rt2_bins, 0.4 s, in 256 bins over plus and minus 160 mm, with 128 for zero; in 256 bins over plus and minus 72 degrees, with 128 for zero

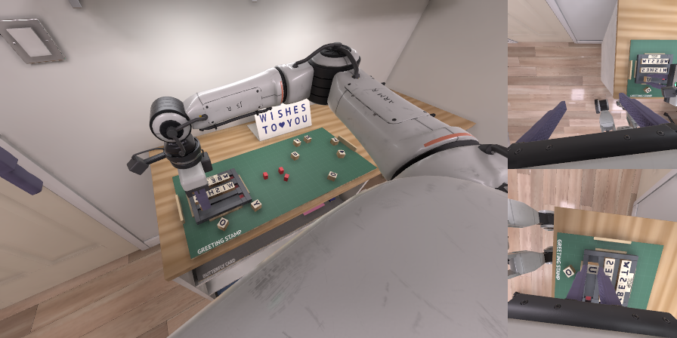R 427 -80 74, -1 -1 -100, 98 -18 0, 25. L 440 200 297, 0 0 -100, 0 -100 0, 128. Base. Camera 135 -45 490, 55 -39 -74, -58 -82 0

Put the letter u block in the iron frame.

0 129 134 126 128 128 130 213 128 128 128 128 128 128 0 128 128 128
